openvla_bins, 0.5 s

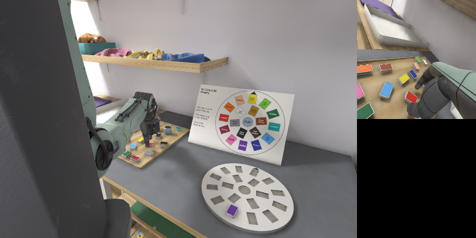R -141 98 872, 0 91 41, 4 -41 91, 26, tips 20 25 149, 20 87 150, 8 53 89, -13 49 80. Base. Camera 484, 0 -91 -40

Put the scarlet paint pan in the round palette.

129 139 133 128 127 128 27 128 133 128 129 122 128 128 128 128 128 128 128 128 128 128
